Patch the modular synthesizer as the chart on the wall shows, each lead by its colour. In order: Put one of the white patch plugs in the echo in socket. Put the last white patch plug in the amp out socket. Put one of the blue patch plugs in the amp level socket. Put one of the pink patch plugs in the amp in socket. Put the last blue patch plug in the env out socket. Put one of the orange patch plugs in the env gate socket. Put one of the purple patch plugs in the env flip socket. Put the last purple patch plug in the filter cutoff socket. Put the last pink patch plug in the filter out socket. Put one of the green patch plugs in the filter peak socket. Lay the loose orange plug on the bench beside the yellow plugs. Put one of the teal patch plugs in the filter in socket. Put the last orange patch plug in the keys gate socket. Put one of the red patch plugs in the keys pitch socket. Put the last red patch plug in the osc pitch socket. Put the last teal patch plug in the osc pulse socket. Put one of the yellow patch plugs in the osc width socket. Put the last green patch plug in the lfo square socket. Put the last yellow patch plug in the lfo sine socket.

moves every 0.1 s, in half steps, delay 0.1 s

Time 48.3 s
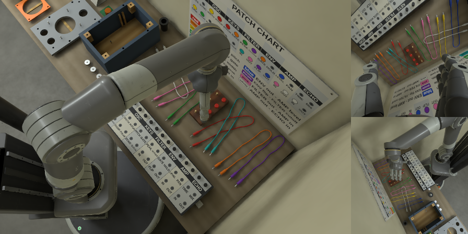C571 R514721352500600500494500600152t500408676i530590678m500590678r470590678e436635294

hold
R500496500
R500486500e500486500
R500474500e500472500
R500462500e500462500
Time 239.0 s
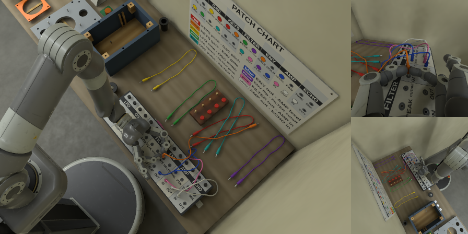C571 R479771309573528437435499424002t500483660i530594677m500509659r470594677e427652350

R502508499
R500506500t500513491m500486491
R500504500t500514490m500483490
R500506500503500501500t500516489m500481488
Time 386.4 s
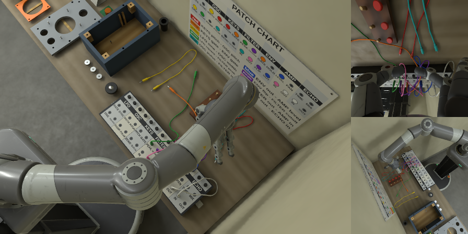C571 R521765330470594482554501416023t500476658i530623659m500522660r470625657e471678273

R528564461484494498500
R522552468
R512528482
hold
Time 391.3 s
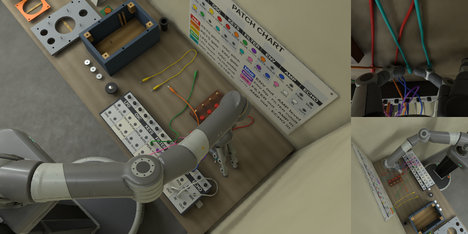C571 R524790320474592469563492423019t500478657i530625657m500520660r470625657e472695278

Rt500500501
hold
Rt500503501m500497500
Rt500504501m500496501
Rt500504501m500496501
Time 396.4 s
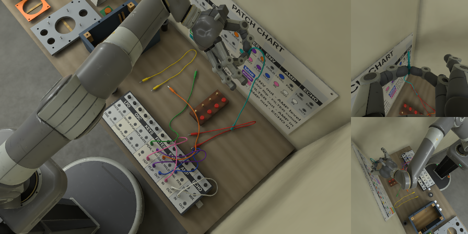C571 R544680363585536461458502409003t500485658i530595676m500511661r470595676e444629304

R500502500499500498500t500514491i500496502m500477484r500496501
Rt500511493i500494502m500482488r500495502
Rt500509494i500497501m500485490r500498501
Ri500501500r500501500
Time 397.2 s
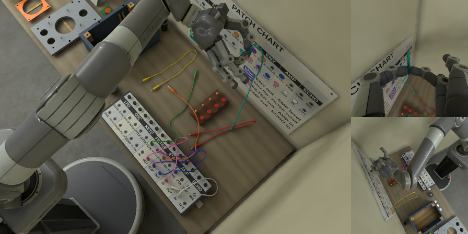C571 R544679363585535461458502409003t500485658i530592677m500511661r470592677e443628304

R498412501e484482493
R497432499
R502460495t500510494m500483489r500501500
R503484492498500501500t500512493i500501500m500480487
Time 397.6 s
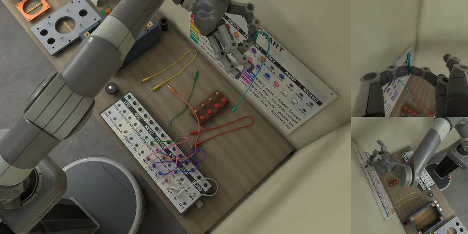C571 R544661363585535461458502409003t500485658i530594677m500511661r470593677e440624303

R501496487i500500501m500481488
R503500480t500509494i500499500m500485490r500499500
R503500471i500499500
R504500462
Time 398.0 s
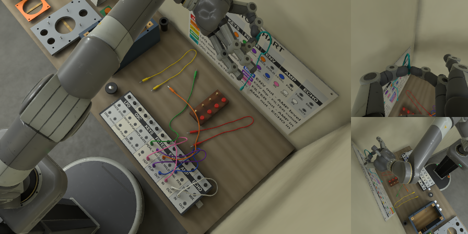C571 R544659360585535461458501409003t500485659i530594677m500511661r470594677e439623301

R505500453r500501500
R506500444e489482457
R506500439
R507498437
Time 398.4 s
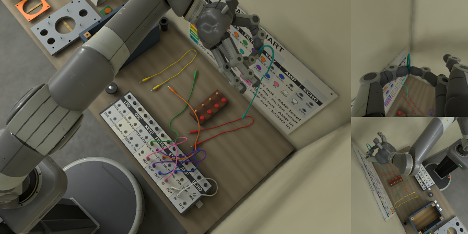C571 R545659352585535461458501409003t500485658i530593677m500511661r470594677e437619294

R507500437
R506500435
R506500435
R507498437e483484462
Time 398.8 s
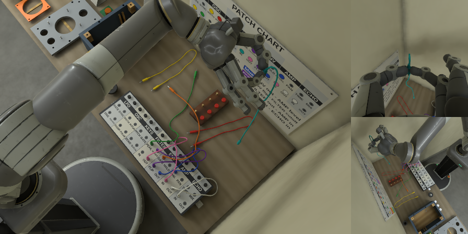C571 R547659336585535461458501409003t500485658i530593677m500511661r470594677e432614285

R507500443e485488463
R508504449
R504518457
R501542465
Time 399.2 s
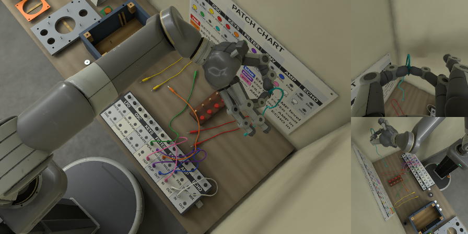C571 R549660323585535461458501409003t500485658i530593677m500511661r470594677e428611277

R491574473
R471608481e512510493
R437632487e512508497
R400642492e506504510
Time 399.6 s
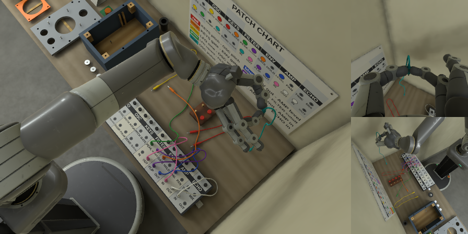C571 R546676317585535461458501409003t500485658i530593677m500511661r470594677e429611275

R372644497t500511493i500501500m500482488e510504524
R357646499t500513492m500479486e521514537
R352646497501502502500t500515491m500477484e536528552
R354644496t500516489m500474481e550544571
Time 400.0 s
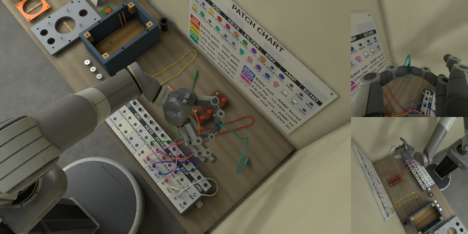C571 R520708315586535462458502409003t500485659i530594677m500511661r470594677e432613280

R359634498t500519487m500471477e555560590
R368620499e550570605
R376608498e538576616
R381594498e518578626
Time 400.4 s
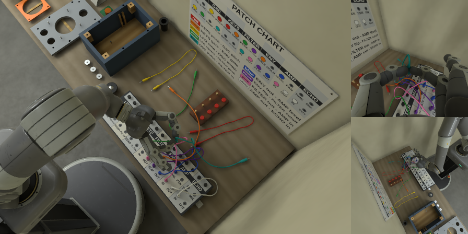C571 R489737314585535462458502409003t500485659i530594677m500511661r470594677e443625298

R383580499e498578630
R400572499e491578618
R428570498e489580597
R459558499e495566564
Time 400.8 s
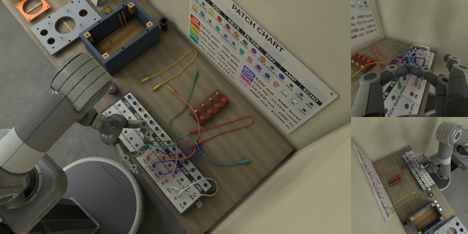C571 R464756314585535462458502409003t500485659i530594677m500511661r470594677e444642325

R484540502e502546532
R496522500t500518487m500471478
Rt500515490i500498501m500475483r500498501
R500502500t500512492i500495502m500480487r500496502
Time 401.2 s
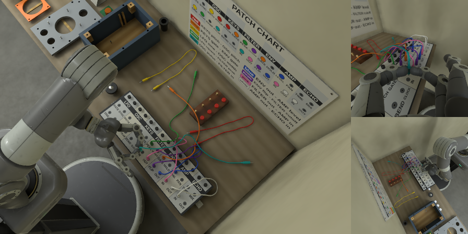C571 R458766313585535461458502409003t500485659i530594677m500511661r470594677e443653335

Rt500509494i500496501m500485490r500497501
Ri500499500r500499500
Ri500502499r500501499
hold
R501508502i500503499r500502499
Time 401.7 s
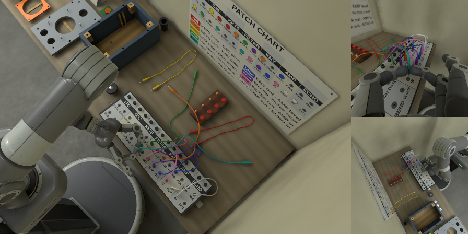C571 R458766313585536461457501410003t500485659i530591678m500511661r470591678e443653335

R501520502501498502500
R501524502
R500520500e508524503
R502516499
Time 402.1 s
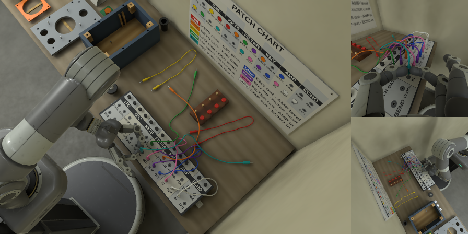C571 R459769314585536462458501409003t500485659i530594677m500511661r470593677e444656336

R504512499
R502508499
R500506500m500484490r500501499
Rt500511493m500481488r500502499
